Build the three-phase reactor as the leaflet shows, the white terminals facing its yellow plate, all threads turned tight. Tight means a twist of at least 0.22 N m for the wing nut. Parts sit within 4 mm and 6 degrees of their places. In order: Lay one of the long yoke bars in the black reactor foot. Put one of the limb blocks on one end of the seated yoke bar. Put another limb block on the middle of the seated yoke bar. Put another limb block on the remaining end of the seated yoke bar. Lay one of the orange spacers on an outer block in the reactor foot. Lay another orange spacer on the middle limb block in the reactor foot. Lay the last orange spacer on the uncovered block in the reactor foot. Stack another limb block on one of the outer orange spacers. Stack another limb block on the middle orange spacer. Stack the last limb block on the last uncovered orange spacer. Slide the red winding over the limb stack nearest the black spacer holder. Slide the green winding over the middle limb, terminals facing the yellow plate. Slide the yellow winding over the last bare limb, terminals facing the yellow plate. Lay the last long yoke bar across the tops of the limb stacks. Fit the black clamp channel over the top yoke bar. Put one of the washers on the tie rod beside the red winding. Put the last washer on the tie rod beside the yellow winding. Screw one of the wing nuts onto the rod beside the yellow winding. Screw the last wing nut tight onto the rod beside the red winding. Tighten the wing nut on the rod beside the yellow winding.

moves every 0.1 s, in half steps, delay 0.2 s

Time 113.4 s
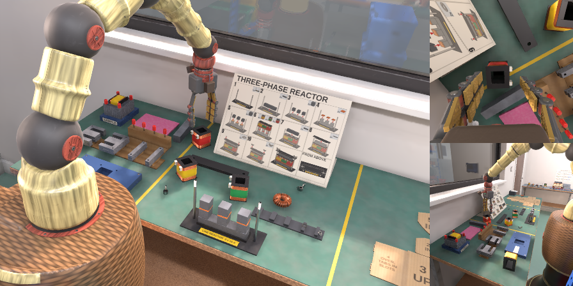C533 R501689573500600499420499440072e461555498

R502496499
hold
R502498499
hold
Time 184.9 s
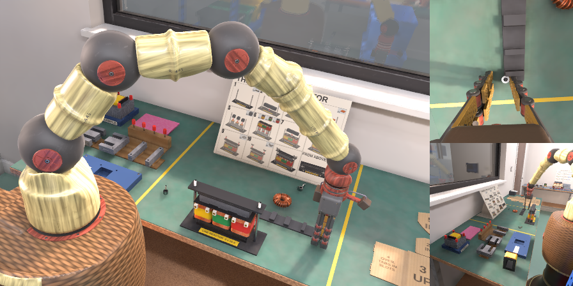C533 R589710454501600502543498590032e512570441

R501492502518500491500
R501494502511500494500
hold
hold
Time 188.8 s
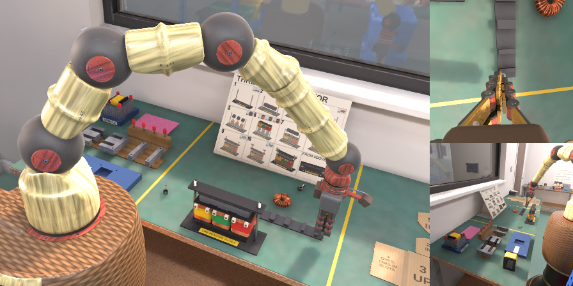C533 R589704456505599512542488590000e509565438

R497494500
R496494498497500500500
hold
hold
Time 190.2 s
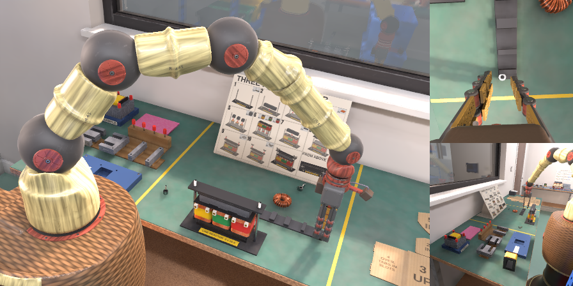C533 R590707457500600500542500591035e512569443

R495508494
R494502489
R492498486
R493498488
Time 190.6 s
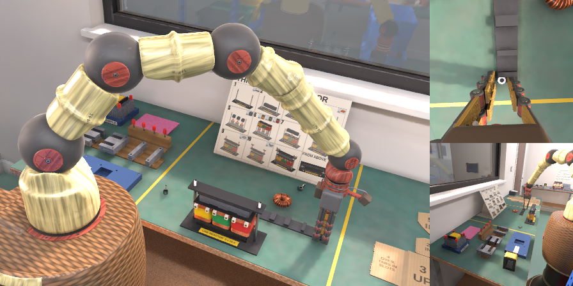C533 R590711457500600500542500591024e513571443

R494498492
R495498497
R496492498504500499500
R497486500508500497497
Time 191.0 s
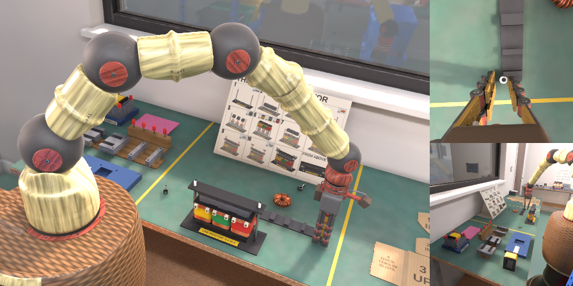C533 R590711455500600500542500591024e513571442

R497484500512500493500
R498486501518500491494
R499490498521500491500
R500492497518500491500
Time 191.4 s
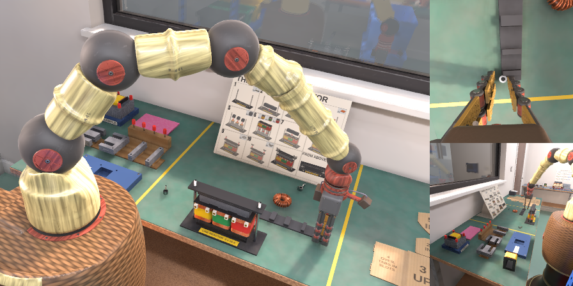C533 R589709455502600505542494590024e511568440

R499494498511500494500
hold
hold
hold
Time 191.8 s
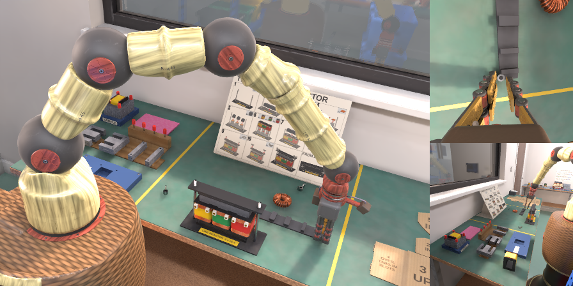C533 R590708455508598517542481589018e509566436

hold
hold
R497502500
R496510501
R496512501500498500500
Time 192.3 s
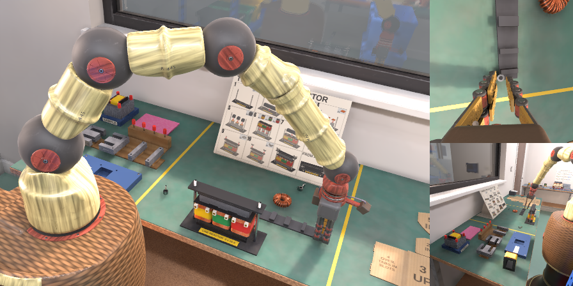C533 R590709455508598517542481589018e509566436

R497508500
hold
R497498500
hold
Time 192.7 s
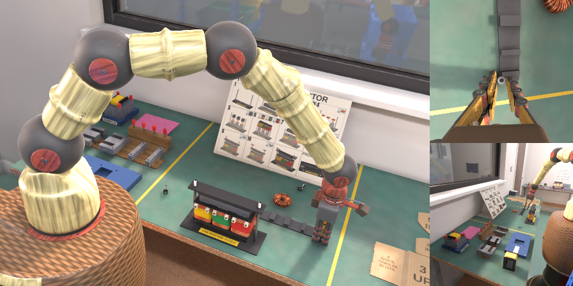C533 R589711456508598517541481589018e510568436

hold
R499496498500500500482
hold
hold
R497498500
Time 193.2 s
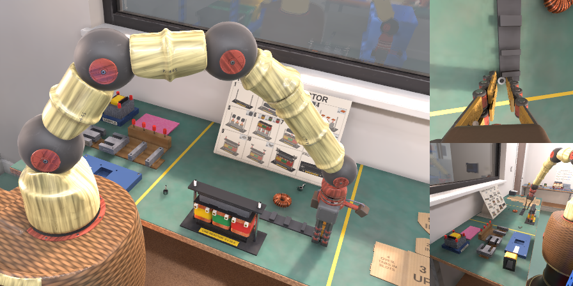C533 R589712456508598517541481589018e510569436

hold
hold
hold
hold
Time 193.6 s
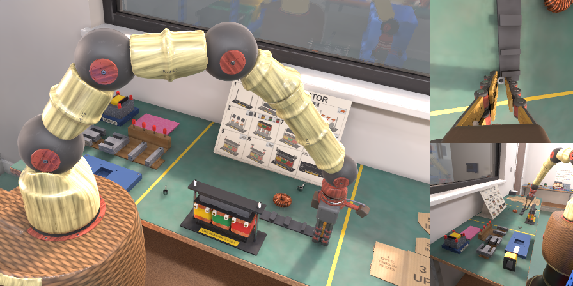C533 R590711456508598517541481589013e510569436

hold
hold
hold
hold
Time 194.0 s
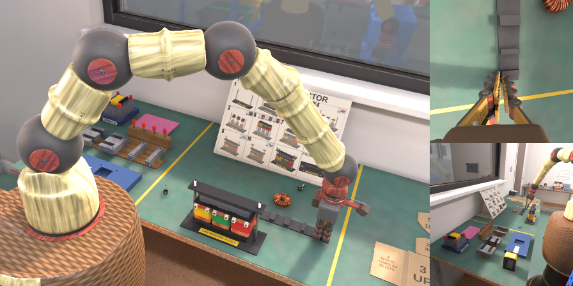C533 R590710456508598517541481589003e510568436

hold
R496504498
R496498498
R496490498
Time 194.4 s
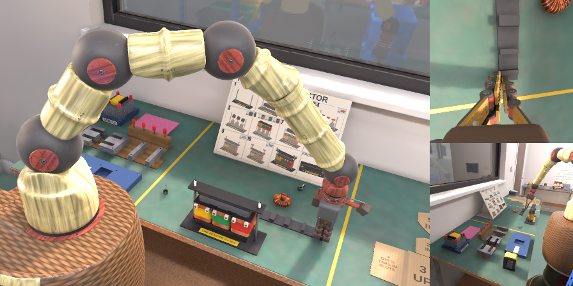C533 R590710456508598518541480589002e510568436

R493488501
R496472501
R494466499
R496476498
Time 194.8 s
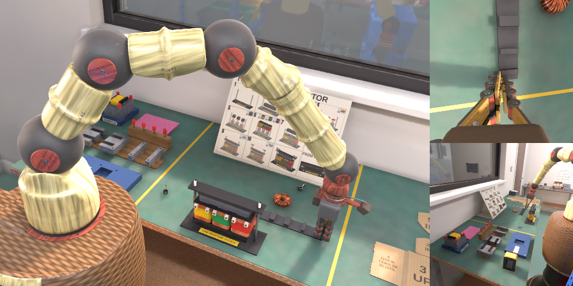C533 R590709456508598517541481589001e510567436

hold
hold
hold
R495494509508500497500
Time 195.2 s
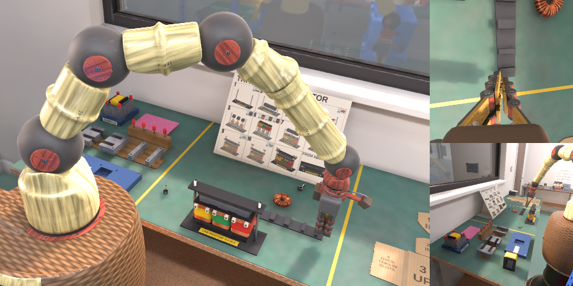C533 R589705455508598517541481589001e508564436

R492494516513500494500
R492494516515500493500
R497494512512500493500
R497494512511500494500
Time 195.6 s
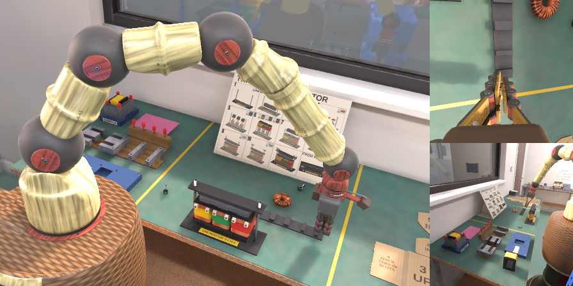C533 R589705457509597521541477588001e507564435

R494498512509500495500
R495502509508500497500
R494506505506500498500
R496508501
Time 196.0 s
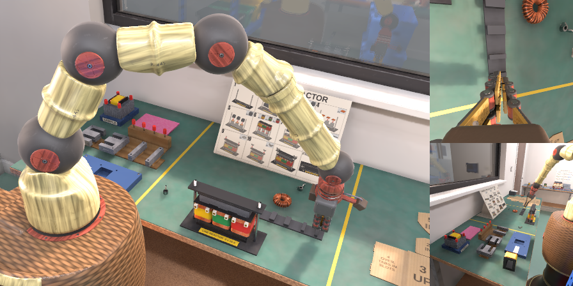C533 R589705460513595529540468586001e504566434

R499506498502500499524
hold
hold
R497496500
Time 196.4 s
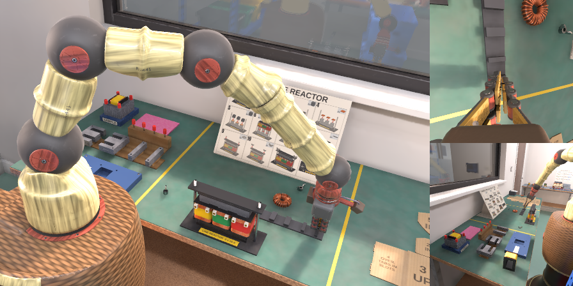C533 R588707461514594531539466585001e500572433

hold
hold
R497496500
hold
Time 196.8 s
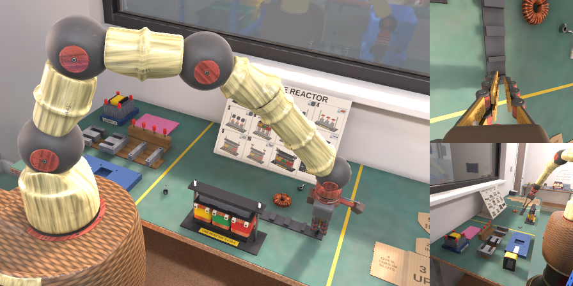C533 R588707461514594531539465585015e500573433

hold
hold
R497490500496500501500
R497484500491500505503
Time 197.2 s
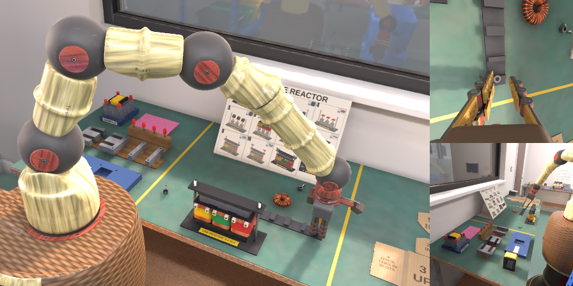C533 R588707461514594531539465585030e500573433

R497484502480500510500
R495488504471500512505
R497490505467500513500
R495488504468500515506
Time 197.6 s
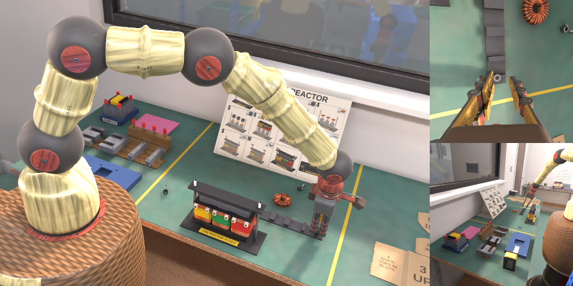C533 R588705461511596525540473587030e501571435

R496490501474500513500
R497492500483500508500
hold
R497496500497500500500
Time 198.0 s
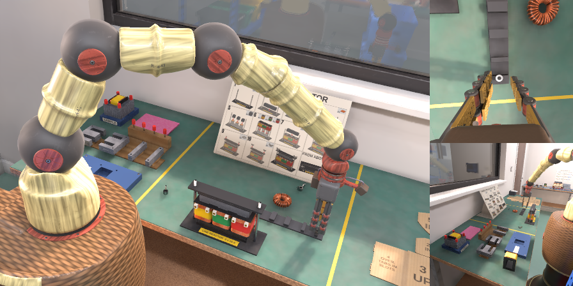C533 R588704462501600504542496591036e504572443

hold
R497496500
hold
hold
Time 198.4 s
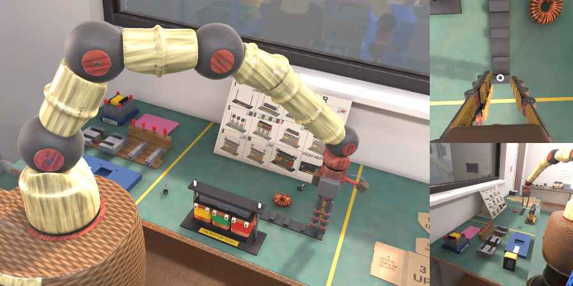C533 R588704462500600500542500591036e505572444

R497496500500514500500
R496494498500530500497
R496494498500554500500
R498492497500574500495
